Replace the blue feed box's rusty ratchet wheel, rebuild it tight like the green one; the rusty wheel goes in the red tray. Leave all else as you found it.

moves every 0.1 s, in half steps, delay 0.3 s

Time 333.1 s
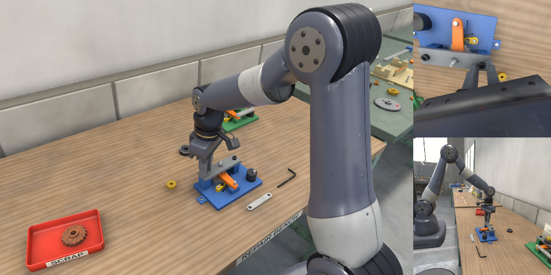C536 R504640403500600500465500406019e542528348

R502498500500398500500
R500500500500396500500
R500500500500396500500
R500498498500396500500
R502498498500396500500
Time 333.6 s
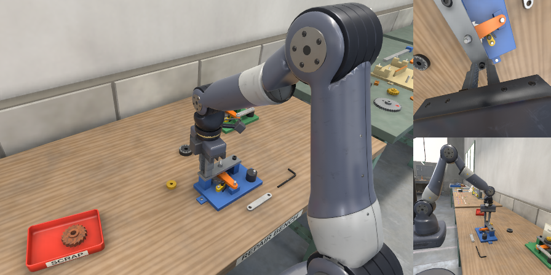C536 R505640403501600500558500419019e542528348

R502500500498396500500
R502500500498396500500
R500498500500410500481
R502498498500486500500
R502500498500566500500
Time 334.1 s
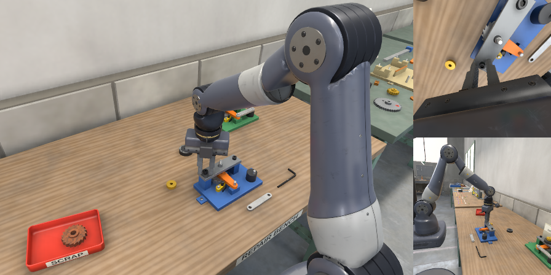C536 R504640403501600500600499503019e542528348

R500500498502606500500
R500500498502612500500
R500500498500610500500
R500500498500610500500
R500500498500612500500
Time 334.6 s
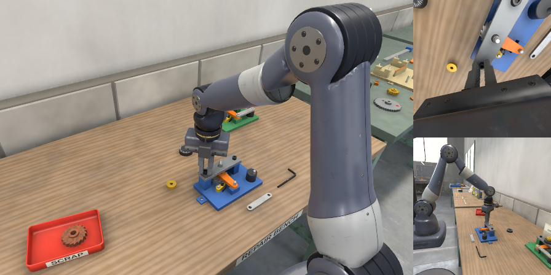C536 R504640403501600500597499474012e542528348

R500500498500612500500
R500500498502610500500
R500500500502610500500
R500500500502612500500
R500500500502612500500
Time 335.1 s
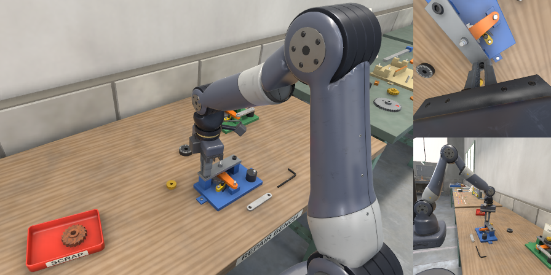C536 R505640403501600500526499404012e542528349

R500500500502612500500
R500500500500610500500
R500500500500612500500
R500500500502610500500
R500500500502612500500
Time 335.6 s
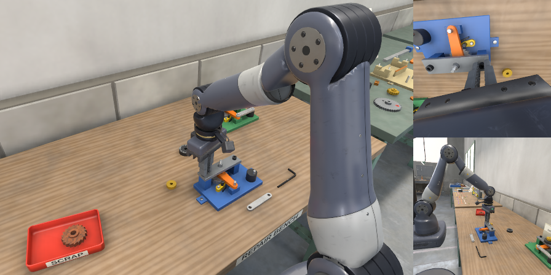C536 R505640403501600500430501429012e542528349

R500500500502610500500
R500500500502612500500
R500500500502612500500
R500500500500612500500
R502500500500612500500
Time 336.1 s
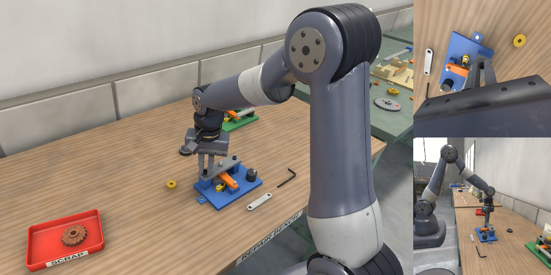C536 R504640403501600500403501524012e542528349

R502500500502612500500
R502500500502610500500
R502500500502610500500
R502500498502610500500
R502500498500612500500
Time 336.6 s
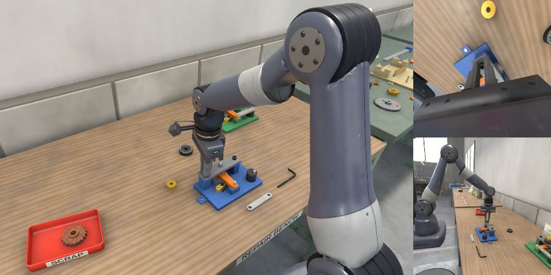C536 R504640403501600499463501593012e542528349

R502500498500604500500
R502500498500564498500
R500500498500524500500
R500500498500504500500
hold
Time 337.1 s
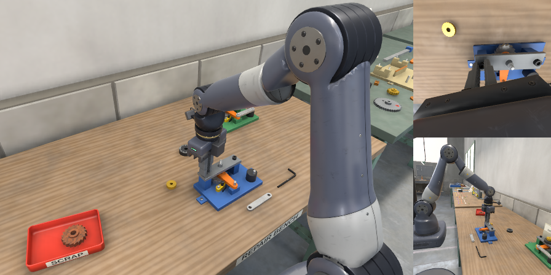C536 R504640403500600500565500576012e542528349

R502500498500492500510
R502500498500454500507
R502500498500412500500
R500498500500392500500
R500498500500388500500
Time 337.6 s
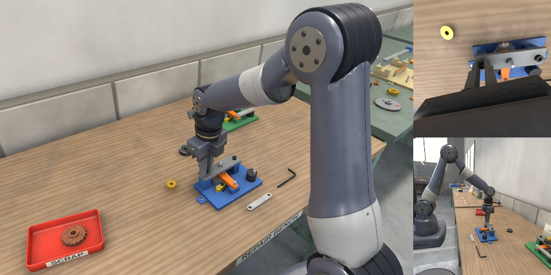C536 R505641403500600500563500578017e542528348

R500498500498388500500
R502498500498390500500
R502500500500388500500
R502500498500390502500
R500498498500388500500
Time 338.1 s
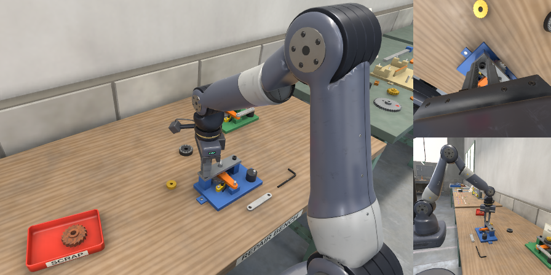C536 R504640403501600500468501595019e542528349

R502498500500388500500
R502500500498388500500
R502500500498390500500
R500500500500390500500
R500498498500388500500
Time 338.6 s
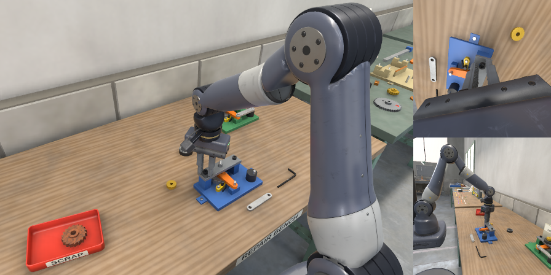C536 R504640403501600500402501520019e542528348

R502498498500388500500
R502500500498388500500
R502500500498388500500
R500498500500390500500
R502498498500390502500
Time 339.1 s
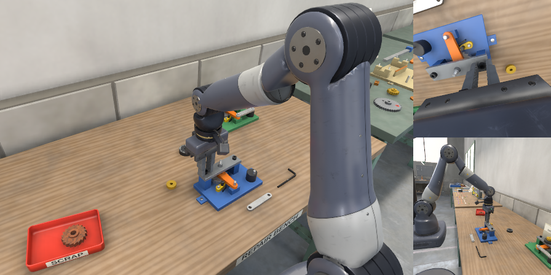C536 R504640403501600500433501425019e542528348

R502500498500390500500
R502500500500390500500
R500498500498388500500
R500498500498390500500
R500500500500388500500
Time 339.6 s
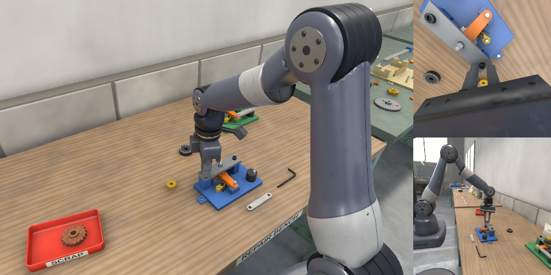C536 R505641403501600500531500405019e542528348

R502500498500390500500
R502498498500388502500
R502498498500388502500
R502500500500404500481
R500500500500482500500
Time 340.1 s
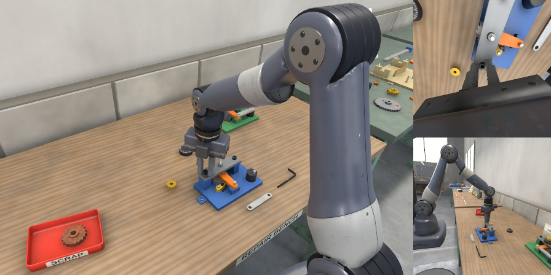C536 R504641403501600500598499479019e542528349

R500500500500564500500
R500498500500606500500
R500498500500612500500
R500498500502612500500
R500498500502612500500
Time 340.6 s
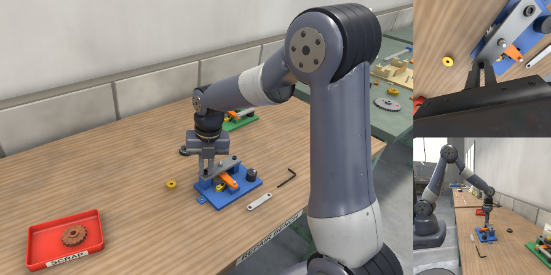C536 R504641403501600500600499496012e542528349

R500498500500610500500
R500498500500612500500
R500498500502612500500
R500498500502610500500
R500498500500610500500
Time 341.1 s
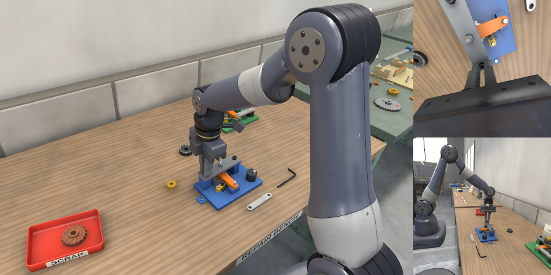C536 R504641403501600500545499411011e542528349

R500498500500610500500
R500498500502610500500
R500498500502612500500
R500498500502612500500
R500498498502612500500
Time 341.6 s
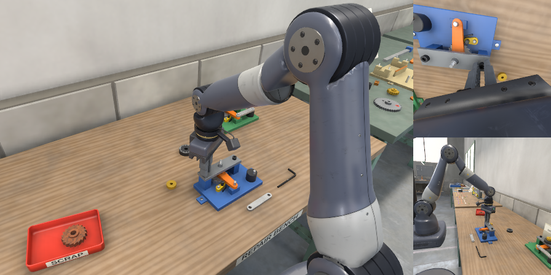C536 R504641403501600499446500416011e542528349

R500498498500610500500
R500498498500612500500
R500498500500612500500
R500498500500610500500
R500498500502610500500
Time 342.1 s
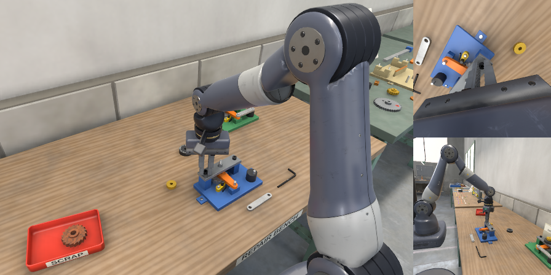C536 R504641403501600500400501504011e542528349

R500498500502610500500
R500498500500612500500
R500498500500610500500
R500498500502610500500
R500498500502610500500
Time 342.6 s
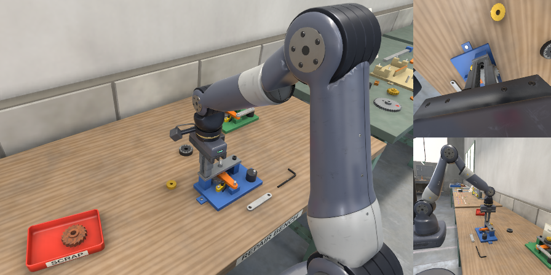C536 R504641403500600500454500589011e542528349

R500498500500612500500
R500498500500606500500
R500498500502566500500
hold
hold
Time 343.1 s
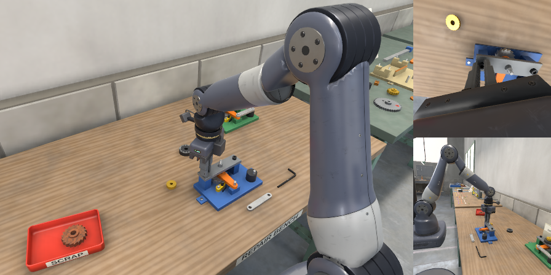C536 R504641403500600499552500585011e542528349

R500498500500500500500
hold
R500498500500492500510
R500498498500452500507
R502498498500410500500
R502500498500392500500
R502500500500390500500
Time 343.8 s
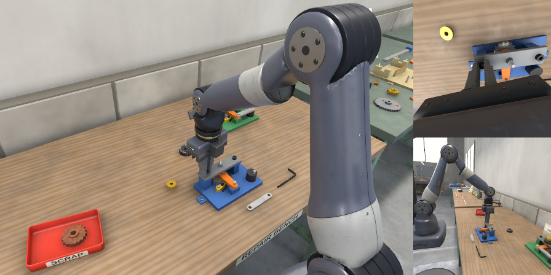C536 R504641403500600500567500574013e542528349

R502500500500390500500
R502500500498388500500
R502500498498390500500
R500498498500390500500
R500498498500388500500
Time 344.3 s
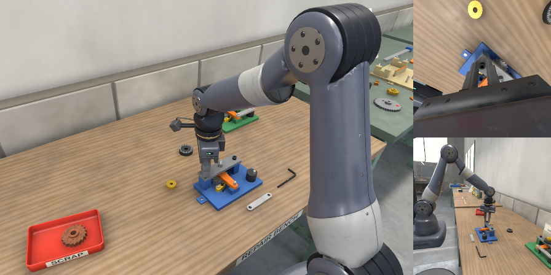C536 R504641403500600500489500599018e542528349

R502498500498388500500
R502500500498388500500
R502500500500390502500
R502500498500388502500
R502498498500390500500
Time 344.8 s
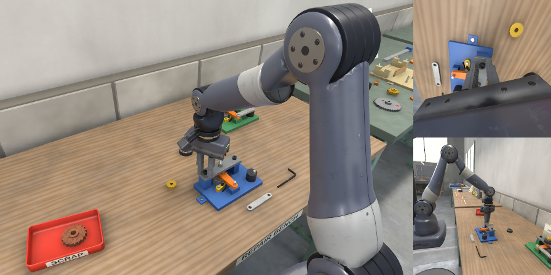C536 R504641403501600500405501531018e542528349

R500498500500390500500
R500498500498390500500
R502500500498390500500
R502500498500388500500
R502500498500388500500
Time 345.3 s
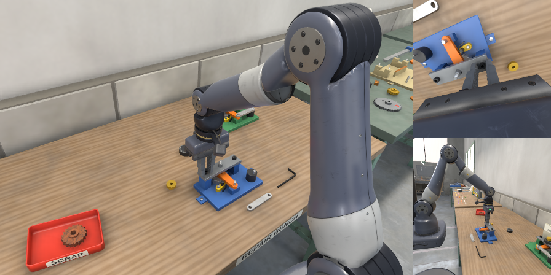C536 R504641403500600500426500433018e542528349

R500498500500390500500
R500498500500390500500
R502498498500390500500
R502500498500388500500
R502500500498390500500
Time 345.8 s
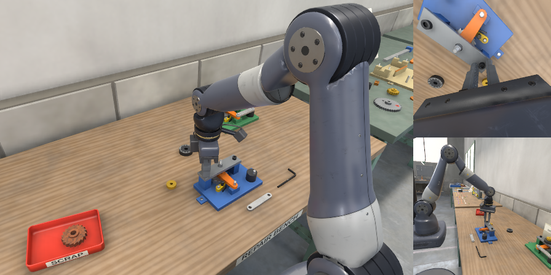C536 R504641403501600500521500402018e542528349

R500500500498388500500
R500498500500390502500
R502498498500390502500
R502498498500406500482
R502500500500482500500
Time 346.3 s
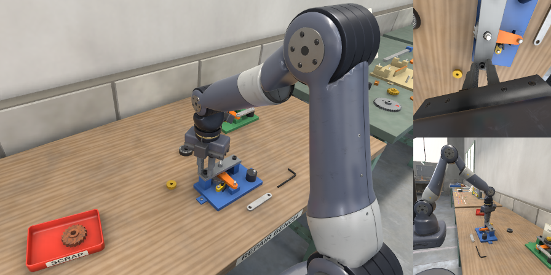C536 R504641403501600500591499459018e542528349

R500500500500564500500
R500500500500604500500
R500500500502610500500
R502500500502612500500
R502500500500610500500
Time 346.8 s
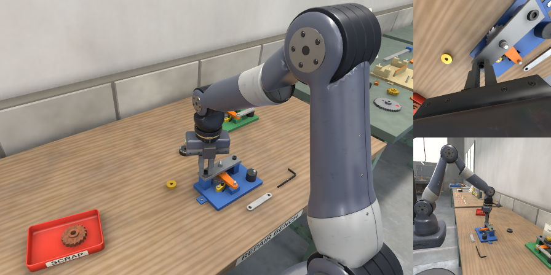C536 R504641403501600500600499504012e542528349

R502500500500610500500
R502500500500610500500
R502500500500612500500
R502500500500610500500
R502500498500610500500
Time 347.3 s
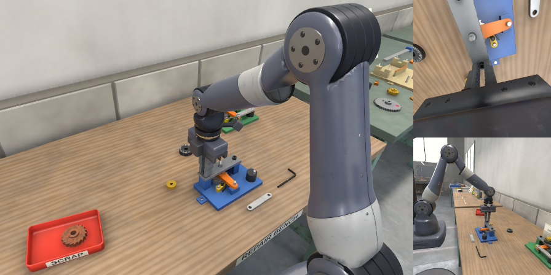C536 R504641403500600500555500416012e542528349

R502500498502612498500
R502500498500612498500
R502500498500612500500
R502500498500612500500
R502500498500610500500
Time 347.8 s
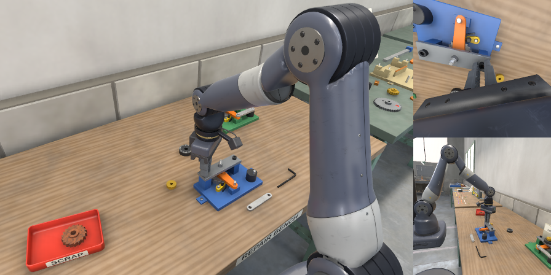C536 R504641403501600500455500411012e542528349

R500500498500610500500
R500500498500612500500
R500500498500612500500
R500500498500612498500
R500500498502610498500
